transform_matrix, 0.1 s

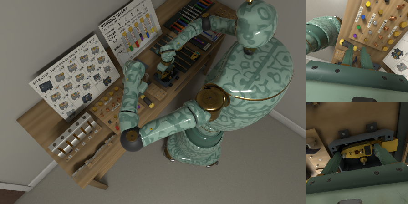R 401 15 896, 1 0 -100, -1 -100 0, 88. L 380 304 1048, 0 0 -100, 99 16 1, 20. Base. Camera 28 653 1950, 25 -37 -89, -78 -63 4
right matrix: 1.000 -0.005 0.008 0.401 -0.005 -1.000 -0.003 0.015 0.008 0.003 -1.000 0.896; gripper: 0.088
left matrix: -0.161 0.987 0.005 0.380 0.987 0.161 0.004 0.304 0.004 0.005 -1.000 1.048; gripper: 0.020
base: 0.000 0.000 0.000

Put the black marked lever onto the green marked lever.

right matrix: 1.000 -0.004 0.008 0.401 -0.004 -1.000 -0.003 0.017 0.008 0.003 -1.000 0.904; gripper: 0.094
left matrix: -0.161 0.987 0.004 0.380 0.987 0.161 0.004 0.304 0.003 0.005 -1.000 1.048
base: 0.000 0.000 0.001
